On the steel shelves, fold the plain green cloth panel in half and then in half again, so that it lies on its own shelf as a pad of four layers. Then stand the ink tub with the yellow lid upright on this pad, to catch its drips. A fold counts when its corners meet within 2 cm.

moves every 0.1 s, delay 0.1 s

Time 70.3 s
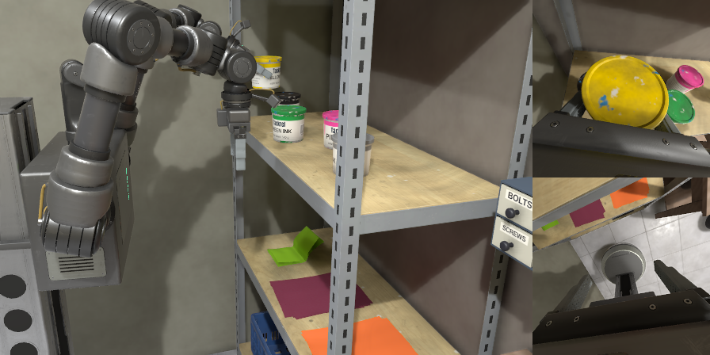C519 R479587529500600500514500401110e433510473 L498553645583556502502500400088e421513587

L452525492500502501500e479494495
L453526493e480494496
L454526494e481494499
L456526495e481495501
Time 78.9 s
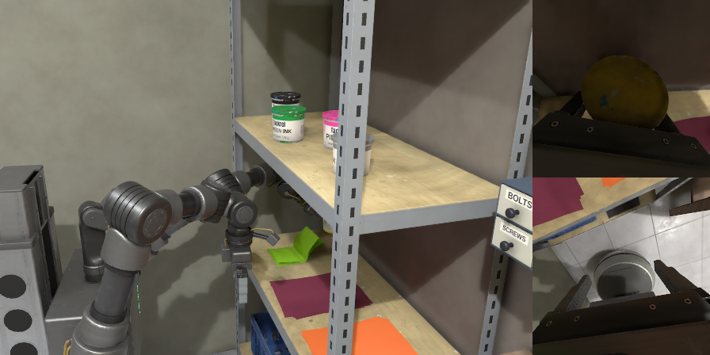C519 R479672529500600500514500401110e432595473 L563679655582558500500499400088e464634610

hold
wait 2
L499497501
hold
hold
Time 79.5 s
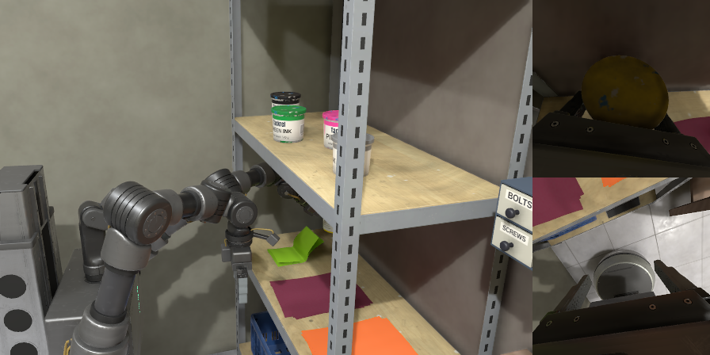C519 R479672529500600500514500401110e432595473 L563679655582558500500500400088e464634611

hold
L494505498
L488511496
L483512494
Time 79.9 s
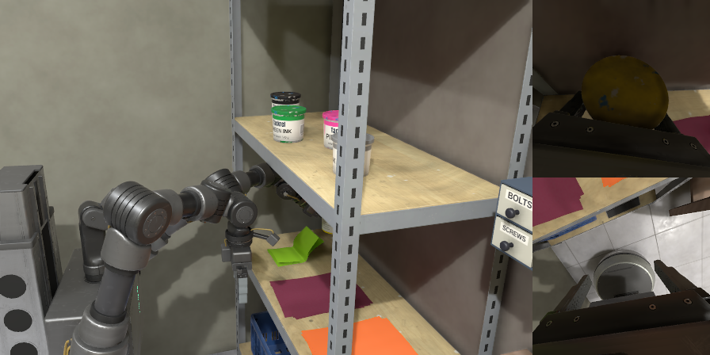C519 R479672529500600500514500401110e432595473 L561681655582558500500500400088e464634610

L480508493
L478500492
L477493492
L477489492
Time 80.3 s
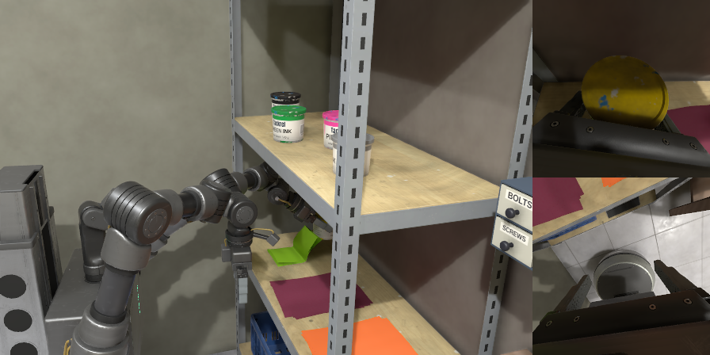C519 R479672529500600500514500401110e432595473 L553683652582557500501500400088e463631603

L477489492
L476491492
L475493492e489486488
L476496492e490488489
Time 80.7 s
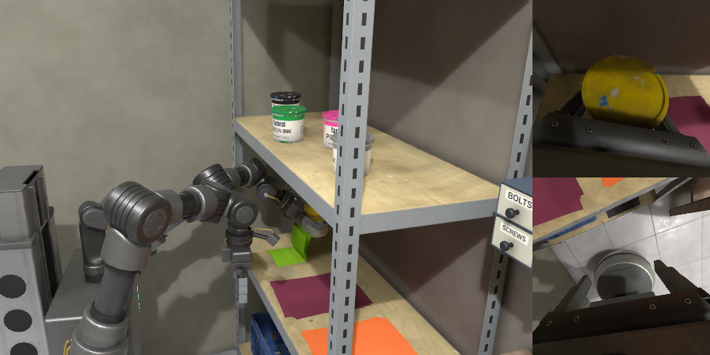C519 R479672529500600500514500401110e432595473 L543679649582557500501500400088e459626597

L476500492e492490489
L476504492e494493490
L476508492e495495491
L478510493e496497493
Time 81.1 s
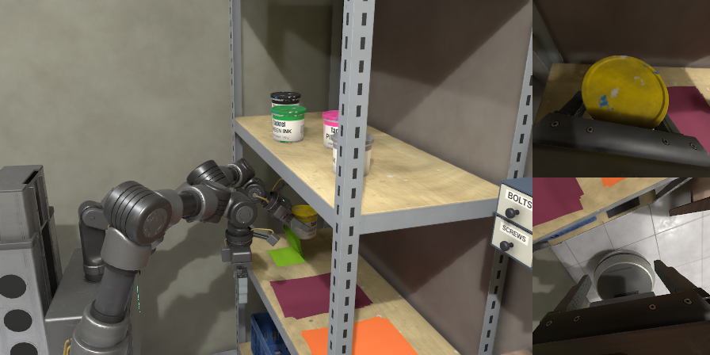C519 R479672529500600500514500401110e433595473 L532680646582557500500500400088e455622593

L480512494e497497496
L481514494500500500500e494494499
L481515493e492491503
L482514494e494493503
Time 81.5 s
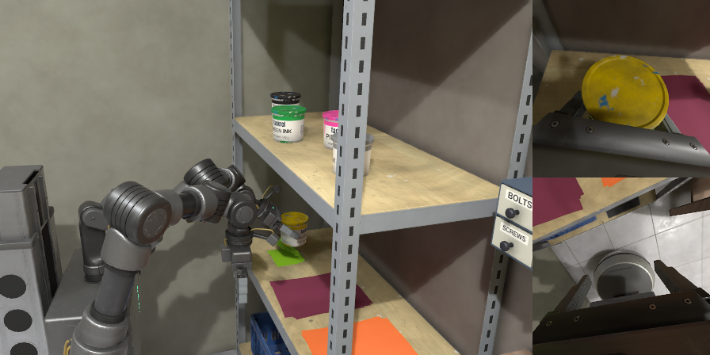C519 R479672529500600500514500401110e432595473 L524686644582557501501500400088e454620591

L484513495e498498503
L488514496e501501503
L491514497e503503504
L495513498e504504504
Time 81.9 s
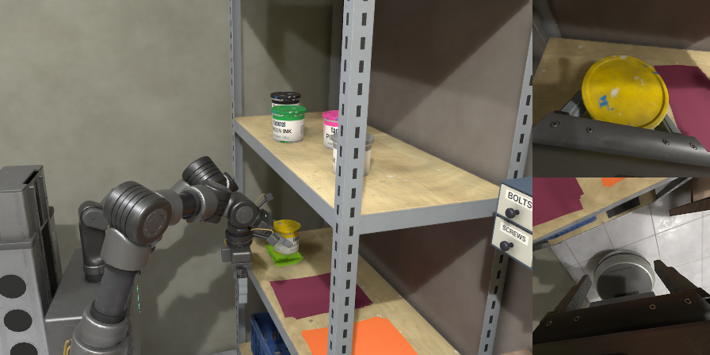C519 R479672529500600500514500401110e433595473 L518693642582557500501500400088e452619592

L498511499
L500506500
hold
hold
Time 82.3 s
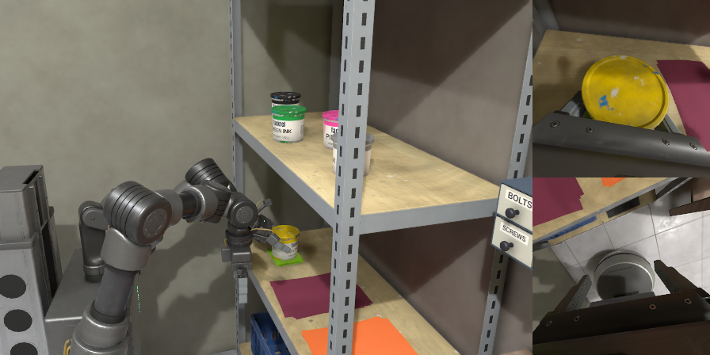C519 R479672529500600500514500401110e433595473 L517697642582557500501500400088e454620593

hold
L500500499
L500502499
L499504500
L499504500
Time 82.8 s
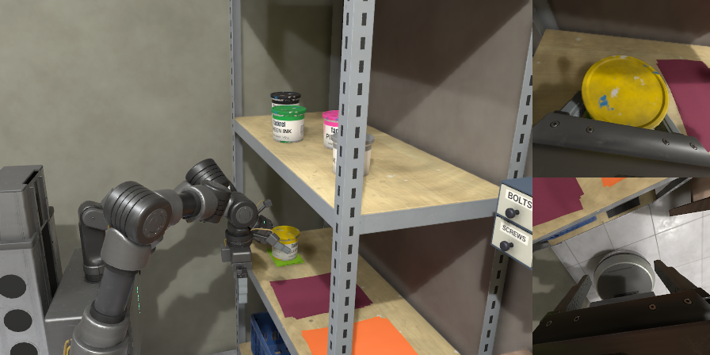C519 R479672529500600500514500401110e433595473 L517698641582557500501500400088e455621593

L499505500
L500507500
L500499500500500500500
hold
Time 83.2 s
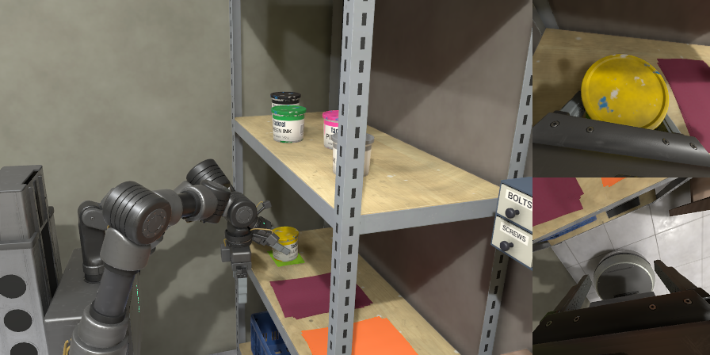C519 R479672528500600500514500401110e433595473 L517698641582557501501500400089e455621594

hold
hold
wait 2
L500499500500500501506
hold
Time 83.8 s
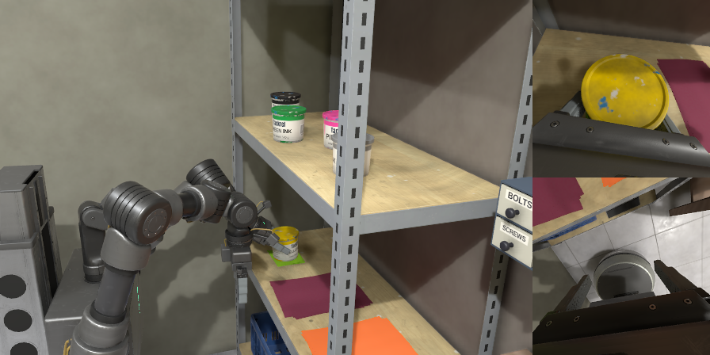C519 R479672529500600500514500401110e433595473 L517698641582557501501500400088e455621594

L500500500500500500519
hold
hold
hold
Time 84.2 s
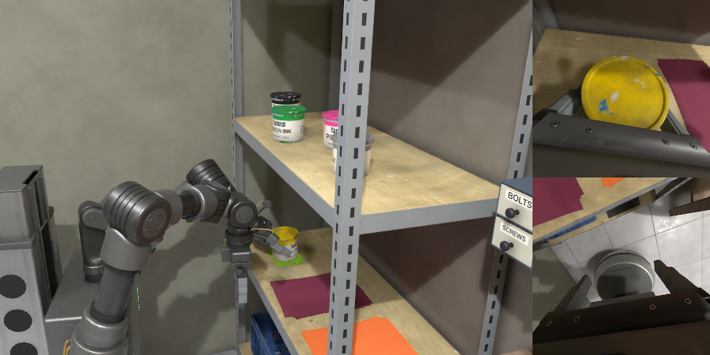C519 R479672529500600500514500401110e433595473 L517698641582557501501500400107e455621594

L498500500
L482497499
L463494499e478478513
L452492499e466468523
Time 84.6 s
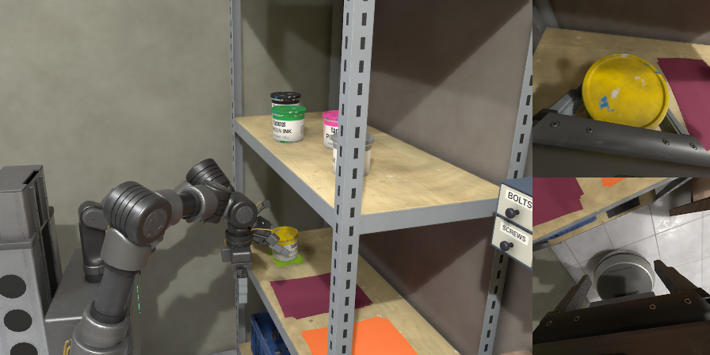C519 R479672529500600500514500401110e433595473 L514698641582557501501500400107e454620594

L451493498e464469524
L459495498
L469496499
L484497499
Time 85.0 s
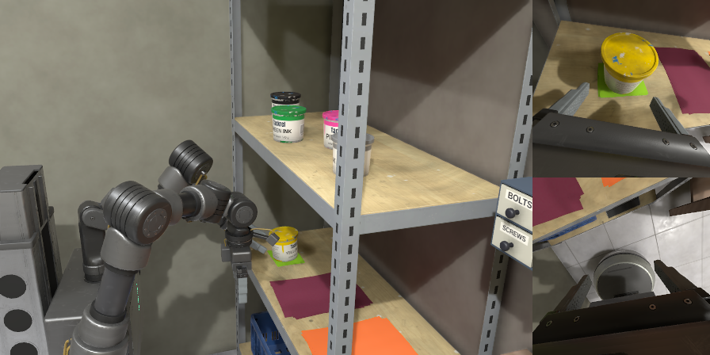C519 R479672529500600500514500401110e433595473 L495695641582557501501500400107e441609603

L494499500
hold
hold
hold
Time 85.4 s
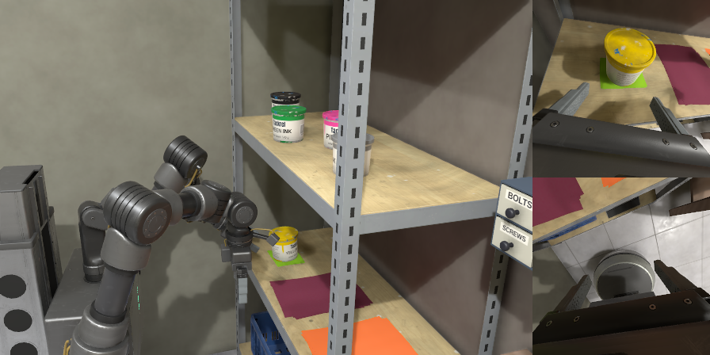C519 R479672529500600500514500401110e433595473 L491694641582557501501500400107e438607605

hold
hold
L500501500
hold
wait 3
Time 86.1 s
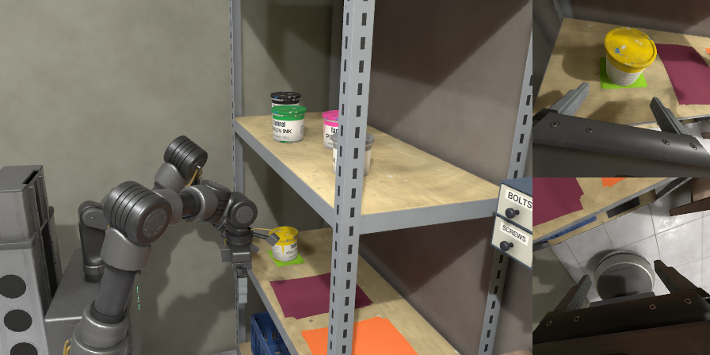C519 R479672529500600500514500401110e433595473 L491695641582557501501500400107e438607605

hold
hold
hold
hold
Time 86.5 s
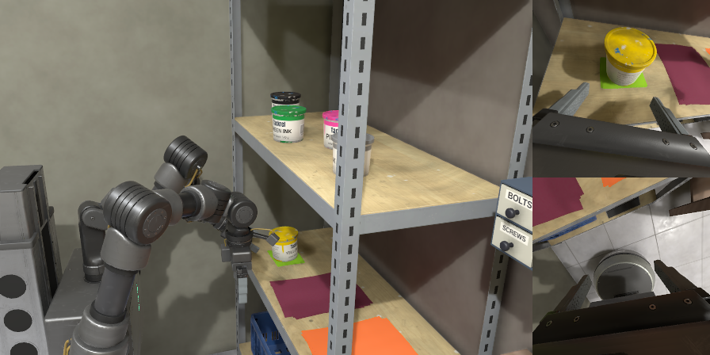C519 R479672529500600500514500401110e433595473 L491695641582557501501500400107e438607605

hold
hold
hold
hold
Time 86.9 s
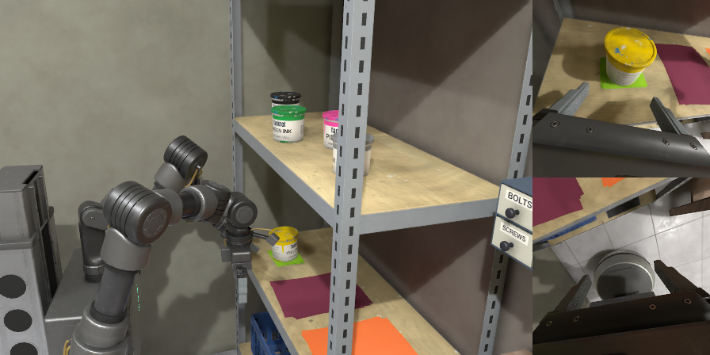C519 R479672529500600500514500401110e433595473 L491695641582557501501500400107e438607605

done
